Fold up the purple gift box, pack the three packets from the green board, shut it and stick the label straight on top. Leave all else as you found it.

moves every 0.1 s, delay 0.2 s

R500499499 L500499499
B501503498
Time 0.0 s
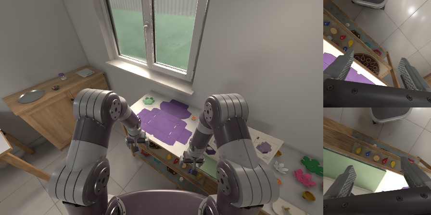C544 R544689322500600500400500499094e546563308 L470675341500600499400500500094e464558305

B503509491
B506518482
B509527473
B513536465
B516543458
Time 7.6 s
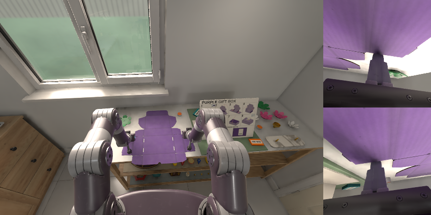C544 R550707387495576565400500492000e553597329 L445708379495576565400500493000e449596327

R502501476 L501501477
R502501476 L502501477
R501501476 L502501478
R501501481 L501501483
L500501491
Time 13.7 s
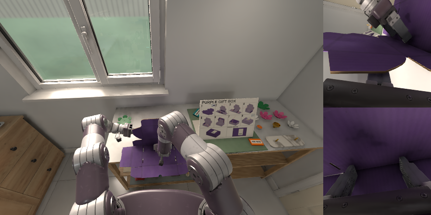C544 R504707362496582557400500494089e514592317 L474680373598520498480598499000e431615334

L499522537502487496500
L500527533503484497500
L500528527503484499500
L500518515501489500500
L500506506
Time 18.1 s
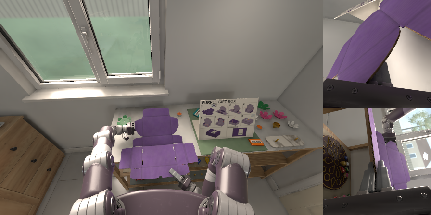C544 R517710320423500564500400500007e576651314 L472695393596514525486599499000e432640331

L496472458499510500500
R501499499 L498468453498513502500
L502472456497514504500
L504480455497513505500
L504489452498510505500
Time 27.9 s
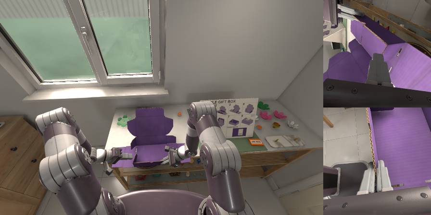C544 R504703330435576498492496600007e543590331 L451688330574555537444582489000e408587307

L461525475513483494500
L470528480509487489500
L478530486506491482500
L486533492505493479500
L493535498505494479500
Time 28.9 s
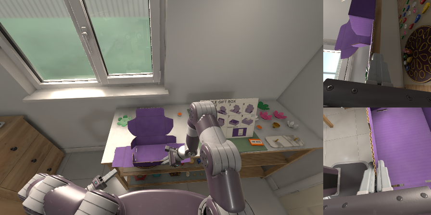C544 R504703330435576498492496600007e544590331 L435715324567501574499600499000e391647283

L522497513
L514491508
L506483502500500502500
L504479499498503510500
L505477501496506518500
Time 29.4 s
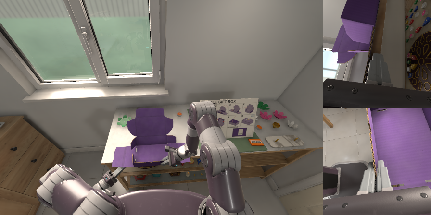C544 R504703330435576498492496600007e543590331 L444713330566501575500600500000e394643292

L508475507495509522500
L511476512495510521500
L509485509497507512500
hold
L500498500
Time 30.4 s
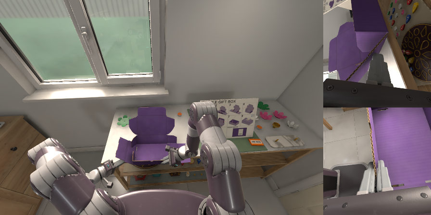C544 R504702330434575499494495600007e544590331 L448700334572531562465593494000e399611305

L509482511495525503540
L507492514506526502517
L505499518518526500500
L504502519524525499500
L504503520525525499523
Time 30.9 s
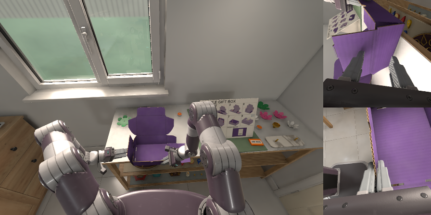C544 R504703330435576499493496600007e543589330 L450691343590534526460590519053e408604316

L504505525526524501500
L505506531527523503517
L506507535524521501500
L507506535520519498500
L507498528522516499500
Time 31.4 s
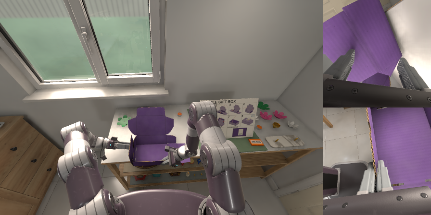C544 R504703330435576498493496600007e543589330 L452694359595530496482567572094e417621326

L507490519527512502496
L506486497527503505500
L505486475525495506497
L504487466522492509500
L503490469517490511500
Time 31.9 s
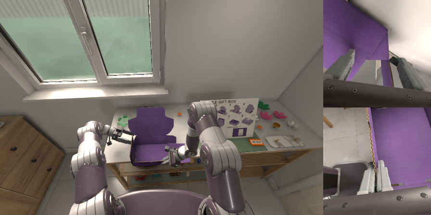C544 R504703329435576498492496600007e543589330 L455691364593537494494531595087e420613327

L505493479512485511500
L507497492507478510504
L509501499504475509500
L511504501503475508505
L511508500497476507500
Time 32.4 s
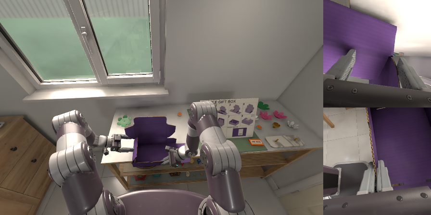C544 R505703329434575497492496600007e544590331 L456687355580552531462502593090e421590318

L510512497489478505500
L510514495484480502500
L507515496483480502477
L503519495484477508500
Re499500499 L505521490485474516461e546490506
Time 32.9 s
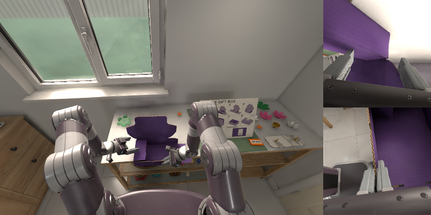C544 R504703330435576499494496600007e543590331 L458692354553569548428508569087e430583318

L505517488489474516500
L503511491494476509500
L501508494497476504500
L500507496498476503490
L497509501500477502500
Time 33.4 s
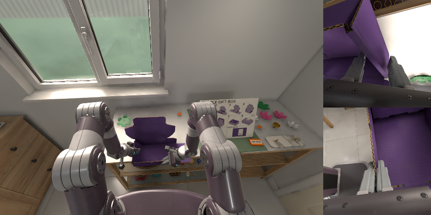C544 R504703330435576498492496600007e543590330 L460700349516585550404502527048e451582319

L494511508503477501494
L493510511505483500500
L495506513507492500494
L497501510506498501500
L498497504503500501474
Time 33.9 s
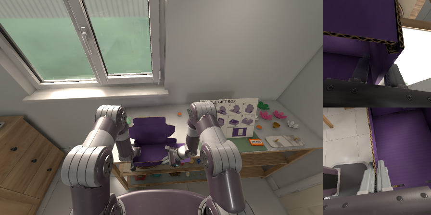C544 R504703330434576498492496600007e543590330 L458705353498583555400500495026e460588322

L499494500
L500493499
hold
hold
hold
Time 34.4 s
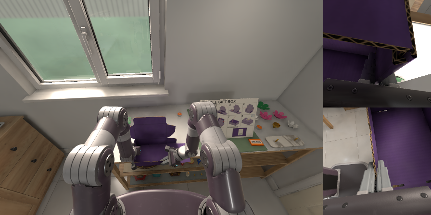C544 R504702330434575498492495600007e543590330 L458704354495581559400499494013e461588322

L500498499500501499507
L500503499
L501508499
L500511500
L500512499500501500507
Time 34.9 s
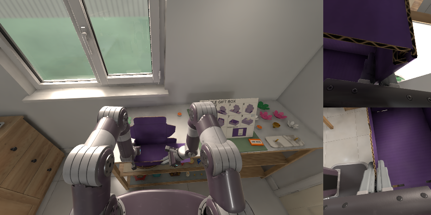C544 R504703330435576498492496600007e542590330 L458705355496581558400499494013e460589322

L500513499
L500512499500501500500
hold
L499510500502501500507
L499510500
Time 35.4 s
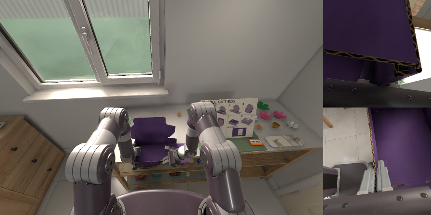C544 R503703330435576499493496600007e542590331 L458707355496582557400500494014e460591324

L499510500
hold
L499511500
hold
hold
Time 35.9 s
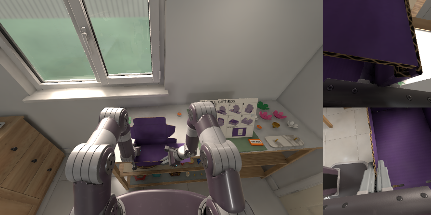C544 R503703330435576499493496600007e542590331 L458708355496582557400500494014e460591324

hold
hold
hold
hold
R500500500500500500500
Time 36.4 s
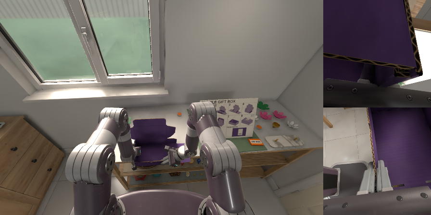C544 R503703330435576498493496600007e542590331 L458708355496583556400500494014e460591324

hold
hold
hold
R499500500500500500500
hold
hold
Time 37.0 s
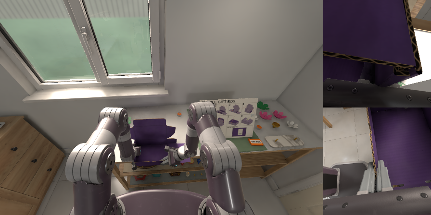C544 R503703330435576499493495600007e542590331 L458708355496583556400500494014e460591324

hold
R500500501500500500533 L499510501504500500490
hold
hold
hold
R500498500500498500500 L499509501
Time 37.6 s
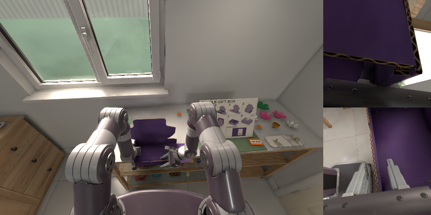C544 R503703330435576499493495600040e542590331 L458708355496583556400500494013e460591324

R506491499503494500500 L499508501504501501500
R514483499509489500500 L499506501504501502500
R521474500515482500500 L499504501504501503500
R526471502520477500460 L499503501
R531479510525476499500
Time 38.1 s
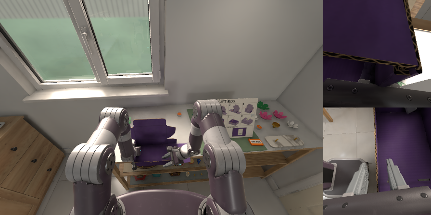C544 R511694330435576498472478594040e548583328 L458708355496582556400498494013e460591324

R533489519529477499500 L499503501503500502500
R532495525531477498500
R531498527531477498500
R528500529531477498500
R525503532532477498500
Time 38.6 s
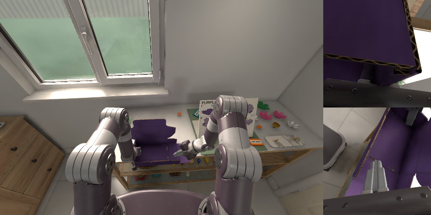C544 R529689342435575512438438548000e564577323 L458707355495582557400498494013e461591323

R520506535532477498500
R516509536532478497500
R512512537532478497500
R506514538529480498500
R497517539517488499500
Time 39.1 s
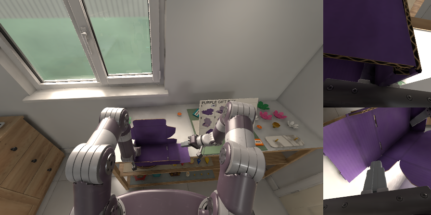C544 R538693360429567524429431483000e574588326 L458707355495582557400498494013e461591323

R486518538
R471515528
R463511512
R473504491
R488499474
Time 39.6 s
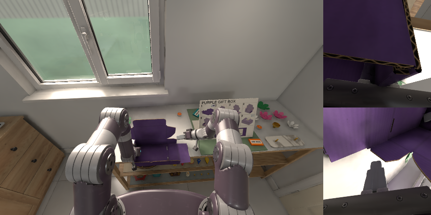C544 R528702375427564525432436465000e566601333 L458708354495582556400498494013e461591323

R492498466500501500500
R489498465
R479497469503501500500
R469497475506501499500
R468499485507500498500
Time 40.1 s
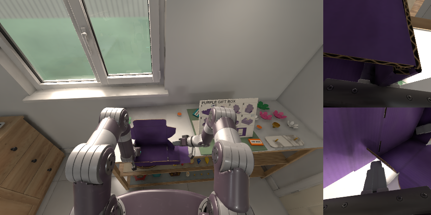C544 R520701360428563528431437465000e561596330 L458707355496582557400498495013e460591323

R471500495507500498500
R474500504507501499500
R477500510506501499500
R483501512
R489500511
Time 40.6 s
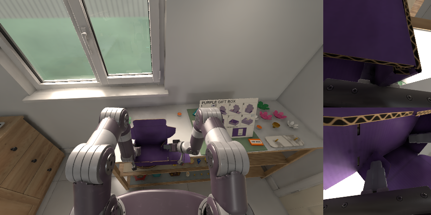C544 R504701359430561537429444458000e547597329 L458707355495582557400498495013e461591323

R495499506
R501496499499500500500
R509481487493499501500
R517468477488499502500
R526468471486499503500
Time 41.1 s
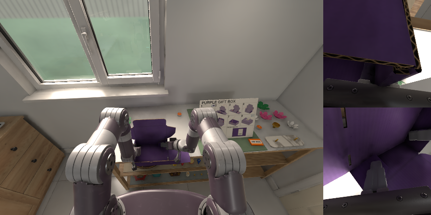C544 R504697359430562534429442460000e547593329 L458708355495582557400498494013e461591323

R532475468485498503500
R537484467485498503500
R537492466486498503500
R527498462489498502500
R516504458493499500500
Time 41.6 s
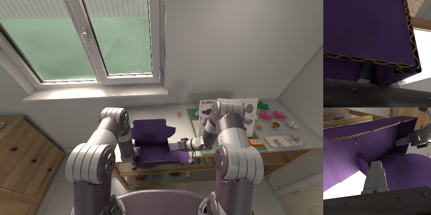C544 R524686340426565515433430477000e564580323 L458707355495582557400498494013e460591323

R510513459495500500500
R507523464496500500500
R504533476496499500500
R501535491496499500500
R498522509
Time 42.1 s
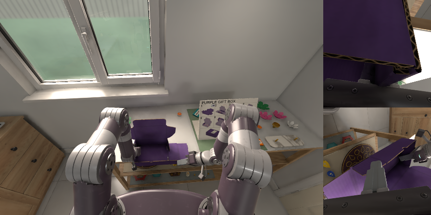C544 R528698323425566509434427482000e574589323 L458707355495582557400498494013e460591323

R495506522
R492498530
R488496531499500500500
R477497528495500500500
R468498521490501500500
